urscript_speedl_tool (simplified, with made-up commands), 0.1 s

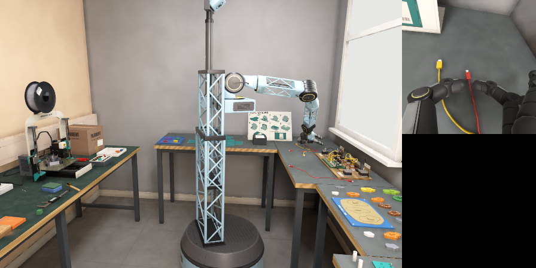R 936 597 2370, 26 67 69, 96 -13 -24, 13, tips 0 -19 158, 30 124 157, 0 17 160, -30 125 156. Base. Camera 635, 0 21 98, 100 0 0

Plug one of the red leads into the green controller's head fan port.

speedl(in_tool([-0.006, -0.004, 0.028, 0.03, -0.17, -0.08]), a=5)
rq_move(234)
set_thumb([0.000, 0.000, 0.000])
set_index([0.000, 0.000, 0.000])
set_middle([0.000, 0.000, 0.000])
set_ring([0.000, 0.000, 0.000])
set_base([0.000, 0.000, 0.00])
